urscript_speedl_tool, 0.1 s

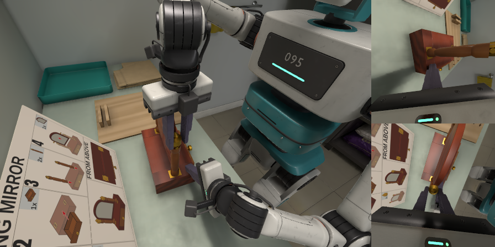R -3 331 277, 0 100 1, 85 0 53, 31. L 41 488 292, -34 61 72, -26 -80 55, 0. Base. Camera 1367, 4 70 71, 100 -6 0

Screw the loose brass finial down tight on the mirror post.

speedl(in_tool([0.002, -0.011, 0.000, 0.02, 0.00, 0.63]), a=5) # right
rq_move(205) # right
speedl(in_tool([0.000, 0.000, 0.000, 0.00, 0.00, 0.00]), a=5) # left
rq_move(255) # left
set_base([0.000, 0.000, 0.00])
